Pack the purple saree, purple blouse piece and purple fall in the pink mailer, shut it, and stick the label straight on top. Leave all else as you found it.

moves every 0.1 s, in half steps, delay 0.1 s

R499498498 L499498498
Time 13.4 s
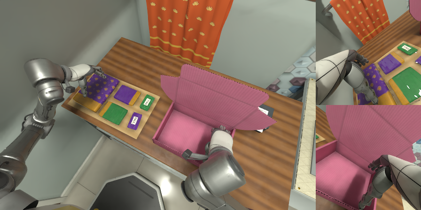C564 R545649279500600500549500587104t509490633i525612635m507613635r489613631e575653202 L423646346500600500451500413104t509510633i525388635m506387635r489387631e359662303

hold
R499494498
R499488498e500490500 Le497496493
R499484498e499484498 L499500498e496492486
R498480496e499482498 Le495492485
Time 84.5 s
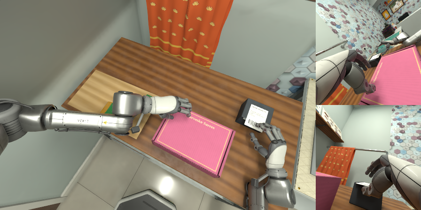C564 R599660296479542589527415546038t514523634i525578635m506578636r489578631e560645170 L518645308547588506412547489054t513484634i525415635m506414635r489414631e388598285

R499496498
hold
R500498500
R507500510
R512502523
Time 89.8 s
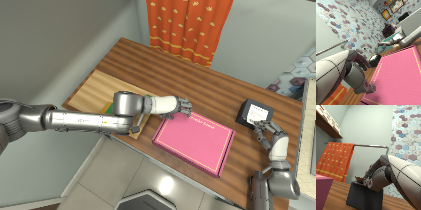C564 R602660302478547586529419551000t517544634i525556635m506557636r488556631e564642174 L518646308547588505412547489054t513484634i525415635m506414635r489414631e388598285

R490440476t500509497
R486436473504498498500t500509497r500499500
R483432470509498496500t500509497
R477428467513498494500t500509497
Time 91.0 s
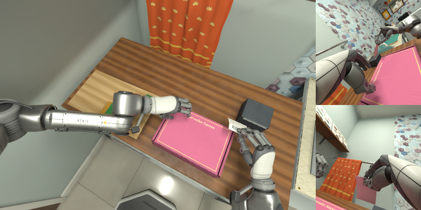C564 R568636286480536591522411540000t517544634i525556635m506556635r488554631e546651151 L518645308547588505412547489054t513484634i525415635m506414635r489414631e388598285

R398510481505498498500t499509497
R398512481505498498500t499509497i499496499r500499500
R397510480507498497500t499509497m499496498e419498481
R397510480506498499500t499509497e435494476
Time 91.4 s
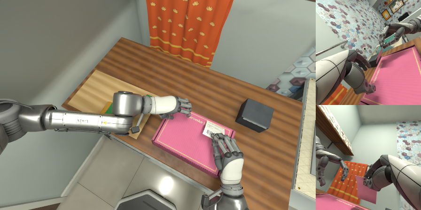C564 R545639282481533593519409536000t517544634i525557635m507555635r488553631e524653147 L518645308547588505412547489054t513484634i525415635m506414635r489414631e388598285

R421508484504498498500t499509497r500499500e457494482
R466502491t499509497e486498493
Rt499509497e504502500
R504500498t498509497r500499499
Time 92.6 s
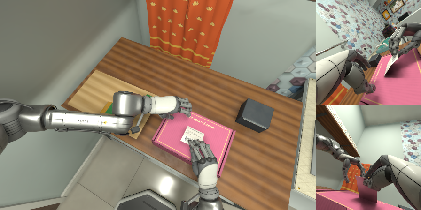C564 R528648279473534590518410539000t517544634i524557635m506555635r488551630e521653141 L518645308547588506412547489054t513484634i525415635m506414635r489414631e388598285

R496530491484500507500t497509497
R498526495485500506500t497509497
R503522497485500506500t497509497
R504512498491500504500t497509497
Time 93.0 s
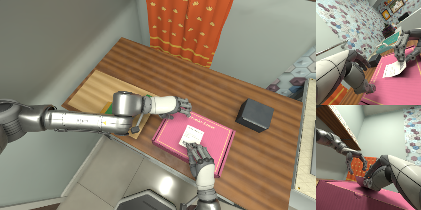C564 R527655277471543585523417550000t517544634i524557635m506555635r488551630e523653138 L517645308547588506412547489054t513484634i525415635m506414635r489414631e388598285

Rt497509497
Rt497509497
Rt497509497r500501500
Rt497509497
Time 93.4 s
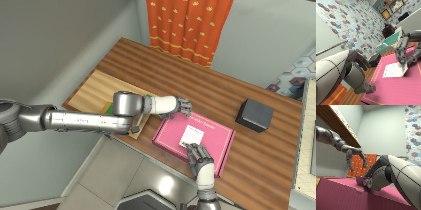C564 R527657277470546583524419554000t517544634i524557635m506555635r488551630e525653138 L518645308547588506412547489054t513484634i525415635m506414635r489414631e388598285

Rt497509497
Rt497509497
R504498498t496509497
Rt496509497
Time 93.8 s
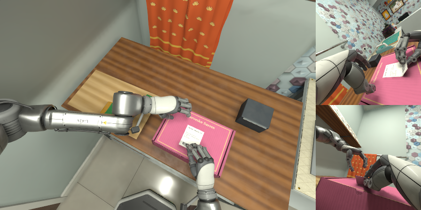C564 R527657277470546583524419554000t517544634i524557635m506555635r488552630e525653138 L518645308547588506412547489054t513484634i525415635m506414635r489414631e388598285

Rt496509497m500497499
Rt496509497
Rt496509497
Rt498504498i500498499m500499499 L517500484
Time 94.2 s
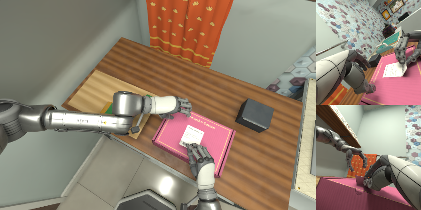C564 R528657277470546583524419554000t517543634i524557635m506555635r488552630e525653138 L518645308547588506412547489054t513484634i525415635m506414635r489414631e388598285

Rt500501500i500499500m500500499 L547504458
Rt500499500i500501500m500501500r500501500 L568508440
R503496497m500501500 L572508436
R501494497t500499500i500502500m500502501r500502500 L566514436500498500500
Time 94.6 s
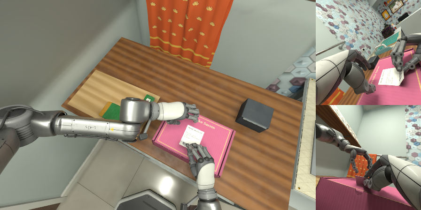C564 R528657277470546583524419554000t517542634i525558636m506555635r488552630e525653138 L526647300547588505412547489054t513484634i525415635m506414635r489414631e395606283

R498494496m500502500r500502500 L556524438
R498494496t499495500i500505500m500505500r500506500 L538530453
Rt498490500i500508500m500510500r500512501 L517530479502500499500
R500496500t498487499i500509500m500511500r500510500 L502528495
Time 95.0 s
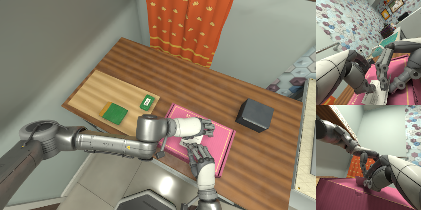C564 R528656277470546583524419554002t517540634i525560635m506558635r488555630e526653138 L538652288546588506412547488054t513484634i525415635m506414635r489414631e406619276

R502494499t498489499r500510501 L497524499
Rt499493499 L499520498t500501500
Rr500504501
Lt499505500
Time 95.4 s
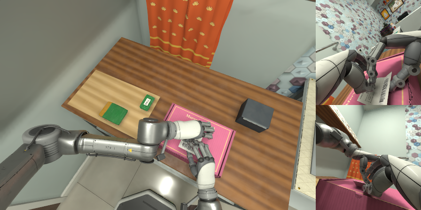C564 R528656278470546583524419553025t515527634i525569635m506569635r488568631e526652138 L538655288546588506412547489049t514480634i525415635m506414635r489414631e406621274

Rt500499500 Lt499507500
Rt500500501 Lt499508501
R501498493t500501501
R498498490 L503514497t498509501
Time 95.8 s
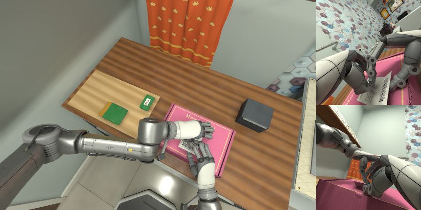C564 R528656278470546584524419553025t515527634i525569635m506569635r488570631e526653138 L538655288546589506412546489049t514480633i525415635m506414635r489414631e407621274

R497498488t500502500 Lt498510501
R493496484
R490494478t500501500 Lt498511501
R489492474t500502500 Lt498512501
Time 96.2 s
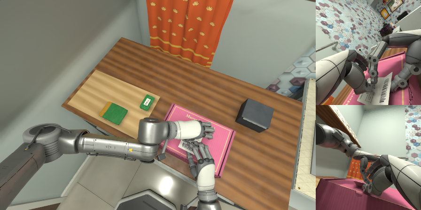C564 R527656276470546584524419553024t515529635i525569635m506569635r488570631e525652137 L538655288546589506412546489050t514480633i525415635m506414635r489414631e407621275

R489492474t501503499
R486490473 Lt498513501
R483490470t501504499 Lt498514501
R483490466t501505499 Lt497515501
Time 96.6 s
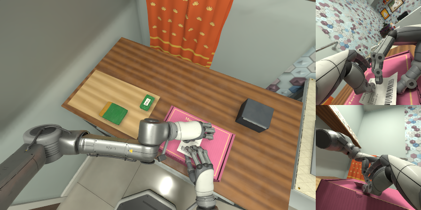C564 R525655272470546584524419553025t515528635i525569635m506569635r488570631e523652132 L539655287546589506412546489050t514480633i525415635m506414635r489414631e407621274

R485490470t501505498
R489492481t501506498 Lt497515501
Lt497515501
Lt497516501
